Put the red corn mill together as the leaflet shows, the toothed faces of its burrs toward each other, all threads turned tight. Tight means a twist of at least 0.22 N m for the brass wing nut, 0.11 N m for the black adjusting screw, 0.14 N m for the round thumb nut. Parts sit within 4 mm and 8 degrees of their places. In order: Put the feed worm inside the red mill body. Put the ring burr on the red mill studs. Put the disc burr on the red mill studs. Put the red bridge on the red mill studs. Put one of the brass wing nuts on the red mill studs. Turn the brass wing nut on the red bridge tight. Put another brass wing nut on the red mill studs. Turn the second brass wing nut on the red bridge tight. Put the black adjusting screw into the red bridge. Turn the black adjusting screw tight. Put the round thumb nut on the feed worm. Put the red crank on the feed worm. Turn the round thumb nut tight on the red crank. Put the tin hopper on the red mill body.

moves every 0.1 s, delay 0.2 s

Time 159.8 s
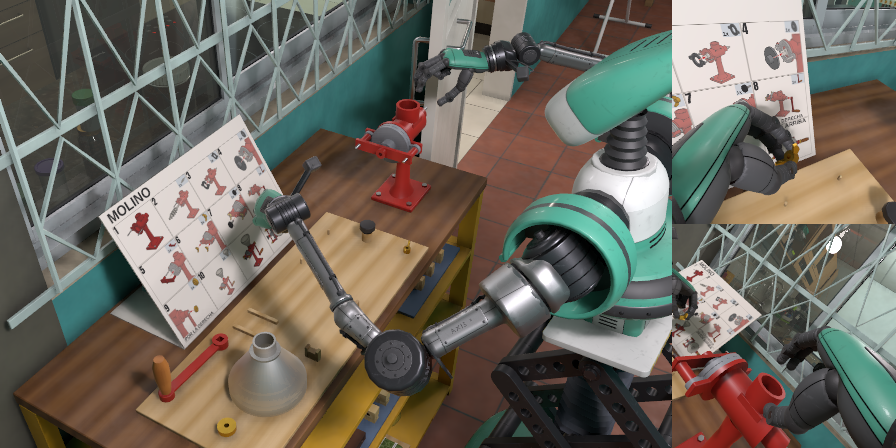C538 R551684602439579497421439496050t515515624i524579625m506580625r490540566l479539559e680685606 L478721541540572557580502440006t515463624i524439625m506445625r490457556l478458551e522715431

L515488516515498487500
L516488517514498487500
L517489519514498486500
L519490521514498486500
L521491523513497486500
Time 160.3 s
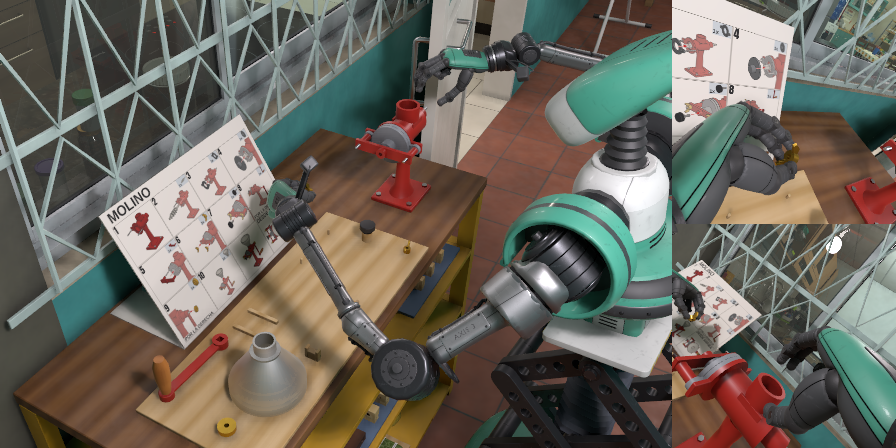C538 R551684602439579497421439496050t515515624i524579625m506580625r490540566l479539559e680685606 L487713551553541574582497443006t515463624i524439625m506445625r490457556l478458551e526721434

L523492525512497485500i498507498m501502499
L525494529512496485500
L526498531511496486500
L525500532510496487500
L522501530508497489500
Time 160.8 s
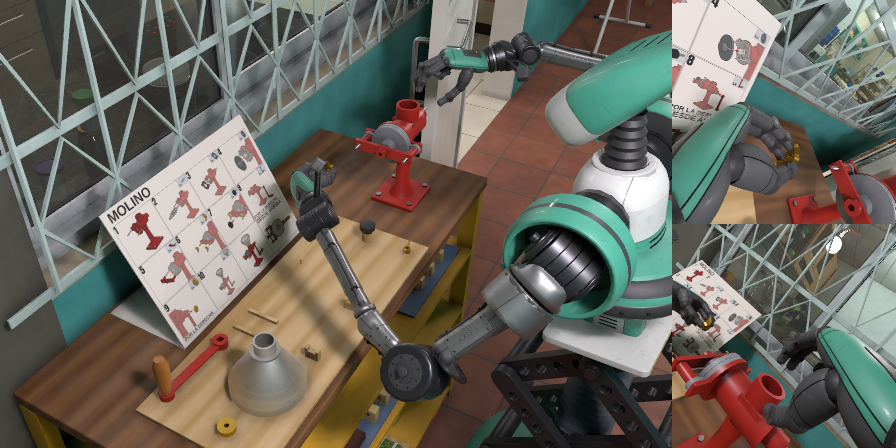C538 R551684602439579497421439496050t515515624i524579625m506580625r490540566l479539559e680685606 L498709563555514582584488446006t515463624i523439625m507445625r490457556l478458551e531730441

L517501524506497493500
L512501518503498496500
L509500514e502502509
L507500511
L504500506
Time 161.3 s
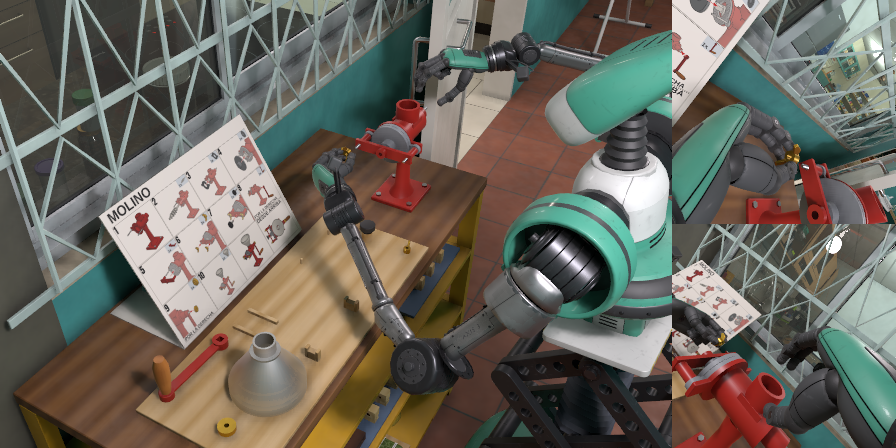C538 R551684602439579497421439496050t515515624i524579625m506580625r490540566l479539559e680685606 L506709575552500585584482449006t515463624i523439625m507445625r490457556l478458551e536735449

hold
L500500500
hold
L500500500
L503501501500498500500
L506502502500497500500
L507501504
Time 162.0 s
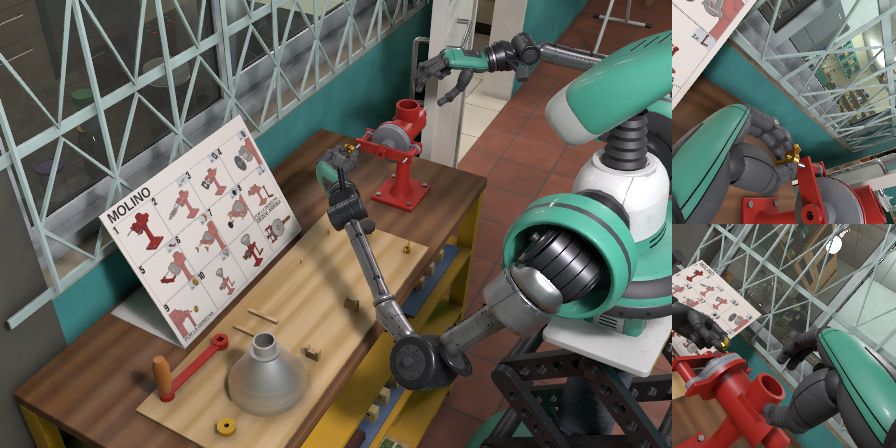C538 R551684602439579497421439496050t515515624i524579625m506580625r490540566l479539559e680685606 L507709577552500585584483449006t515463624i523439625m507445625r490457556l478458551e536735450

L504500504
L503500505
L502500504
L502499503
hold
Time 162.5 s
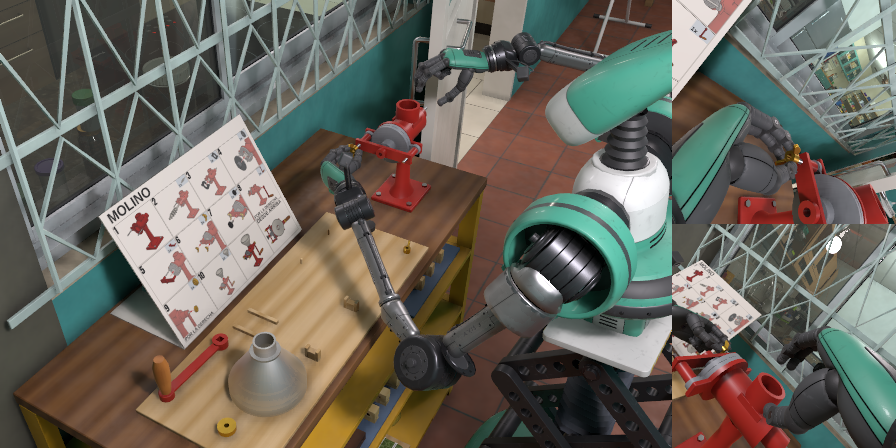C538 R551684602439579497421439496050t515515624i524579625m506580625r490540566l479539559e680685606 L510710579550500587585482451006t515463624i523439625m507445625r490457556l478458551e538737452

hold
hold
L501500502
L502500504500501500500
L503499504
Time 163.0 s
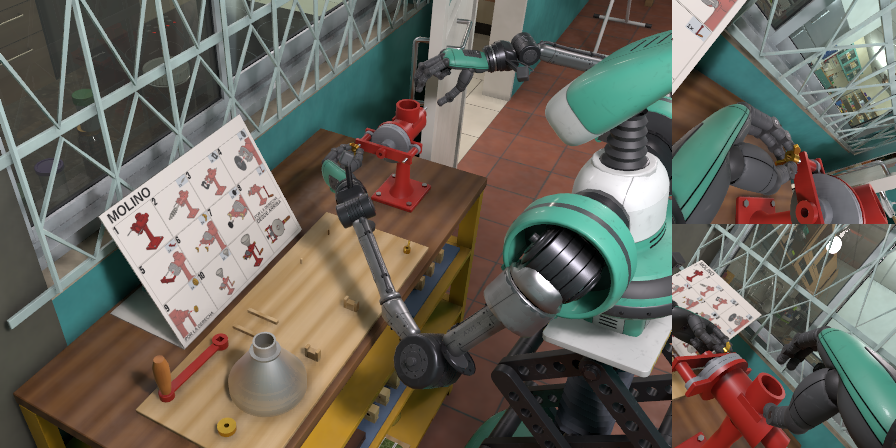C538 R551684602439579497421439496050t515515624i524579625m506580625r490540566l479539559e680685606 L510710579550500587585482451006t515464624i523439625m507445625r490457556l478458551e538737453

L502499503
hold
hold
L500500500i499505498m499501500
hold
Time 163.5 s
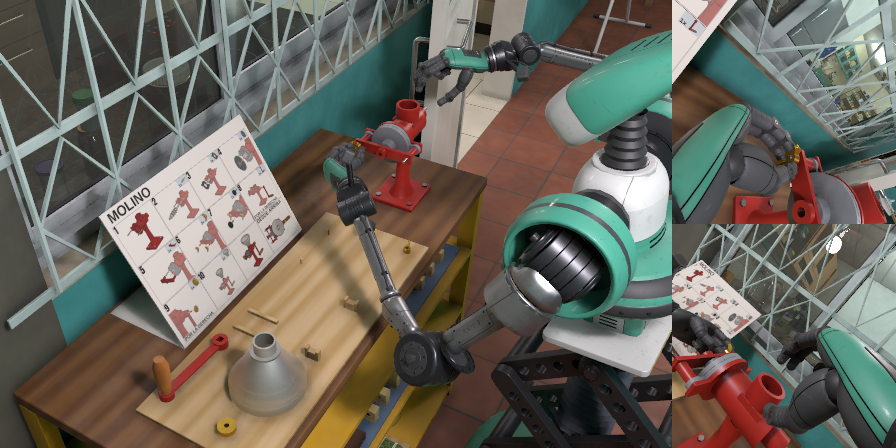C538 R551684602439579497421438496050t515515624i524579625m506580625r490540566l479539559e680685606 L511710581551500586585482450006t514464624i523440625m506445625r490457556l478458551e538737454

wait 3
L500501501
hold
hold
Lt501493498m500502499
Lt500498500i500502500m500501500
Lt500501500i500499500m500499500
Lt500501500m500498500
Lt500502500i500498500m500497500
Lt500502500i500497500m500497500
Lt500506500i500494500m500492500r500501501l500501501
Lt500511500i500488500m500486500r500501502
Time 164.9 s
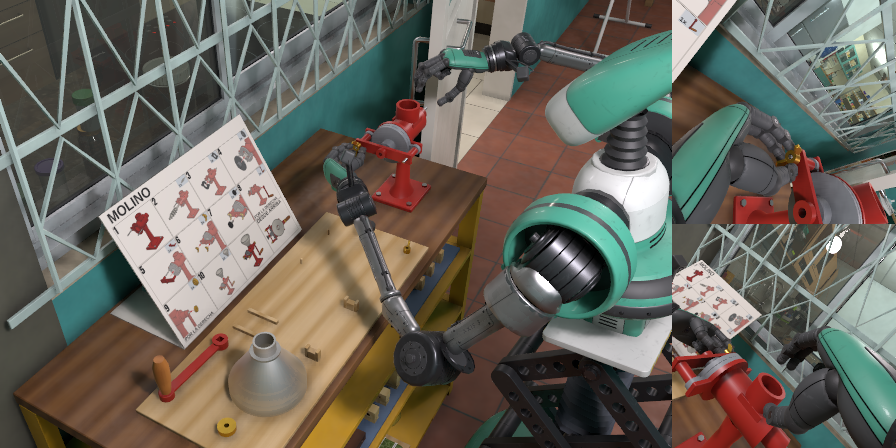C538 R551684602439579497421439496050t515515624i524579625m506580625r490540566l479539559e680685606 L511710581551501586585482450011t514466624i523438625m506443625r490457556l478458551e538737454

Lt501516500i500484500m500482500r500502506l500501504
Lt501514500i500486500m500484500r500501504l500501504
Li500493500r500503504l501501506
Li500499500r500502503
Lt500502500r500501503l501501504
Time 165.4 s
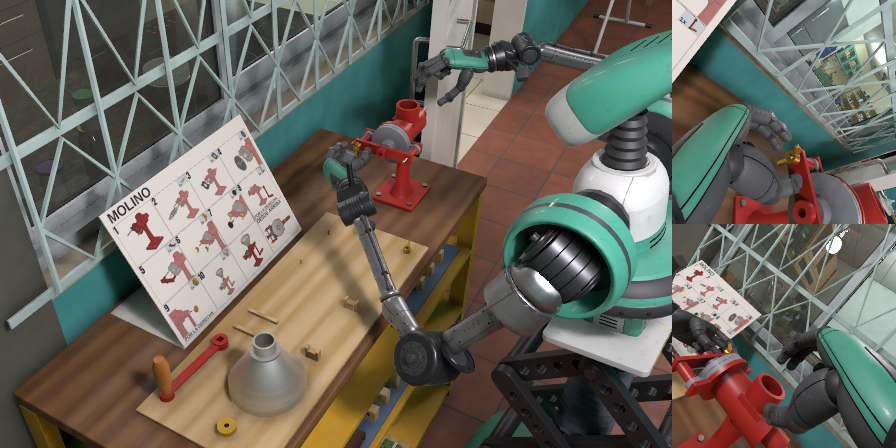C538 R551684602439579497421438496050t515515624i524579625m506580625r490540566l479539559e680685606 L511710581551500586585482450048t515484624i523420625m506422625r490460561l478460555e538737454

Lr500500502l500500502
L499499500
L494499501r500499501
L488498502r500499501
L487498502500501500500r500499501
